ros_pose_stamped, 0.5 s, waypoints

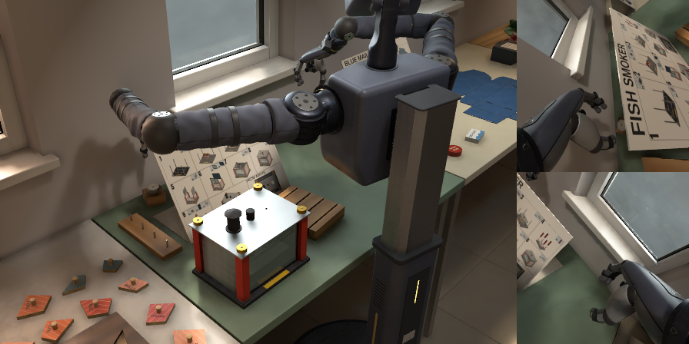R 482 -114 308, 0 0 -100, 88 48 0, 56, tips 14 11 124, 24 82 126, 6 82 125, -10 40 66, -22 39 59. L 517 444 218, 7 6 -100, -56 83 1, 54, tips 15 -12 124, 24 -81 126, 6 -81 125, -10 -40 66, -21 -39 60. Base. Camera -933 966 1062, 72 -45 -53, -53 -85 -1
right_pose: {position: {x: 0.4817, y: -0.1136, z: 0.3080}, orientation: {x: 0.509, y: 0.861, z: 0.001, w: 0.002}}
right_gripper: {position: 0.0561}
right_thumb: {thumb_x: 0.0145, thumb_y: 0.0111, thumb_z: 0.1243}
right_index: {index_x: 0.0242, index_y: 0.0825, index_z: 0.1256}
right_middle: {middle_x: 0.0059, middle_y: 0.0821, middle_z: 0.1252}
right_ring: {ring_x: -0.0100, ring_y: 0.0402, ring_z: 0.0661}
right_little: {little_x: -0.0216, little_y: 0.0386, little_z: 0.0593}
left_pose: {position: {x: 0.5165, y: 0.4437, z: 0.2182}, orientation: {x: -0.291, y: 0.956, z: 0.018, w: 0.042}}
left_gripper: {position: 0.0539}
left_thumb: {thumb_x: 0.0150, thumb_y: -0.0125, thumb_z: 0.1242}
left_index: {index_x: 0.0239, index_y: -0.0813, index_z: 0.1256}
left_middle: {middle_x: 0.0062, middle_y: -0.0815, middle_z: 0.1254}
left_ring: {ring_x: -0.0099, ring_y: -0.0404, ring_z: 0.0657}
left_little: {little_x: -0.0211, little_y: -0.0387, little_z: 0.0596}
base: {forward: 0.0000, left: 0.0000, turn_left: 0.000}

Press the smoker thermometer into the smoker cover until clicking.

right_pose: {position: {x: 0.4815, y: -0.1138, z: 0.3079}, orientation: {x: 0.506, y: 0.863, z: 0.001, w: 0.001}}
right_gripper: {position: 0.0560}
right_thumb: {thumb_x: 0.0146, thumb_y: 0.0112, thumb_z: 0.1243}
right_index: {index_x: 0.0242, index_y: 0.0826, index_z: 0.1256}
right_ring: {ring_x: -0.0096, ring_y: 0.0404, ring_z: 0.0655}
right_little: {little_x: -0.0213, little_y: 0.0383, little_z: 0.0593}
left_pose: {position: {x: 0.5397, y: 0.4535, z: 0.1277}, orientation: {x: -0.113, y: 0.991, z: 0.011, w: 0.073}}
left_gripper: {position: 0.0538}
left_thumb: {thumb_x: 0.0147, thumb_y: -0.0126, thumb_z: 0.1242}
left_index: {index_x: 0.0238, index_y: -0.0814, index_z: 0.1256}
left_ring: {ring_x: -0.0100, ring_y: -0.0412, ring_z: 0.0643}
left_little: {little_x: -0.0207, little_y: -0.0388, little_z: 0.0597}
base: {forward: 0.0001, left: 0.0000, turn_left: -0.001}
